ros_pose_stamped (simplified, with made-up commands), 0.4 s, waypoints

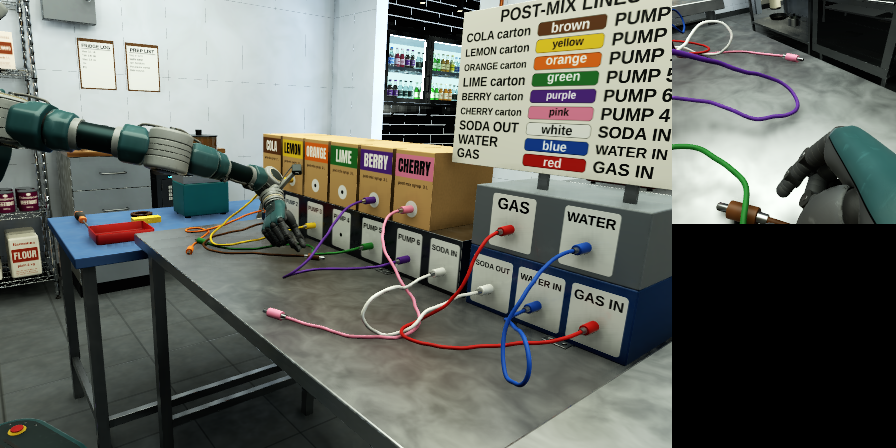R 484 -649 856, 13 -63 -77, -97 -22 1, 13, tips 14 27 124, 15 66 125, 7 43 74, -10 40 66, -21 39 60. Base. Camera -517 -1313 1195, 85 47 -23, 49 -87 3
pose: {position: {x: 0.4839, y: -0.6488, z: 0.8564}, orientation: {x: 0.737, y: -0.584, z: 0.262, w: 0.217}}
gripper: {position: 0.0125}
thumb: {thumb_x: 0.0145, thumb_y: 0.0273, thumb_z: 0.1244}
index: {index_x: 0.0150, index_y: 0.0664, index_z: 0.1251}
middle: {middle_x: 0.0067, middle_y: 0.0432, middle_z: 0.0737}
ring: {ring_x: -0.0097, ring_y: 0.0402, ring_z: 0.0663}
little: {little_x: -0.0215, little_y: 0.0388, little_z: 0.0596}
base: {forward: 0.0000, left: 0.0000, turn_left: 0.000}

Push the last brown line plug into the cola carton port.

pose: {position: {x: 0.4898, y: -0.6674, z: 0.8362}, orientation: {x: 0.737, y: -0.585, z: 0.263, w: 0.214}}
gripper: {position: 0.0126}
thumb: {thumb_x: 0.0139, thumb_y: 0.0280, thumb_z: 0.1241}
index: {index_x: 0.0147, index_y: 0.0665, index_z: 0.1249}
middle: {middle_x: 0.0067, middle_y: 0.0433, middle_z: 0.0740}
ring: {ring_x: -0.0098, ring_y: 0.0398, ring_z: 0.0659}
little: {little_x: -0.0213, little_y: 0.0387, little_z: 0.0596}
base: {forward: 0.0000, left: -0.0001, turn_left: 0.000}
